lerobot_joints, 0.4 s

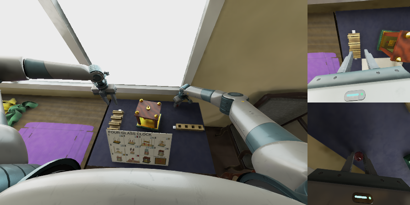R joints 61 20 -97 53 -104 52 6, 711 -181 800, 12 7 -99, -54 84 0, 35. L joints 96 54 -122 111 83 -64 -116, 536 331 1034, -1 0 -100, 10 -99 0, 46. Torso joints 921. Base. Camera 130 6 1636, 58 4 -81, 7 -100 0
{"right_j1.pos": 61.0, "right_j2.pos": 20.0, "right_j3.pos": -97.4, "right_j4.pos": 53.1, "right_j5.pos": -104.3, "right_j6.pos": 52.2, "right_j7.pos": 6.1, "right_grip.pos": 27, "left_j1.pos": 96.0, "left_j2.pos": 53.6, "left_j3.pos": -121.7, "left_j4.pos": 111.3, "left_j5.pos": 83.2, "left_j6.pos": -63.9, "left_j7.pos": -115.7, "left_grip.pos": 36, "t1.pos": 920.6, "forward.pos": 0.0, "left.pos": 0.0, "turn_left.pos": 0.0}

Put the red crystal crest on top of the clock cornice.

{"right_j1.pos": 62.3, "right_j2.pos": 21.3, "right_j3.pos": -97.7, "right_j4.pos": 56.7, "right_j5.pos": -105.1, "right_j6.pos": 53.5, "right_j7.pos": 8.5, "right_grip.pos": 20, "left_j1.pos": 96.0, "left_j2.pos": 53.7, "left_j3.pos": -121.7, "left_j4.pos": 111.4, "left_j5.pos": 83.2, "left_j6.pos": -63.9, "left_j7.pos": -115.7, "left_grip.pos": 36, "t1.pos": 920.6, "forward.pos": 0.1, "left.pos": 0.1, "turn_left.pos": 0.0}
